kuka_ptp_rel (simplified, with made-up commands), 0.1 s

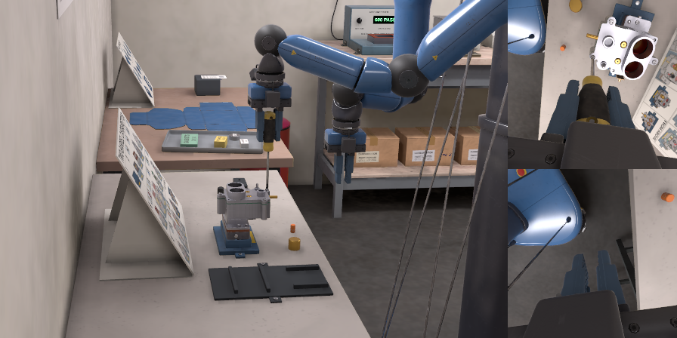R joints -25 -12 115 0 -103 -45, 333 -98 133, 0 -1 -100, 94 -33 0, 14. L joints -35 38 71 0 -108 109, 543 -107 261, 0 0 -100, 96 -27 0, 31. Torso joints 840. Base. Camera 1401 1511 746, -43 -85 -30, -89 45 2

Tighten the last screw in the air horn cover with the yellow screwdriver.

L: PTP_REL {A1 -0.01, A2 -0.06, A3 0.05, A4 -0.02, A5 0.04, A6 0.09}
L: GRIP(0.0)
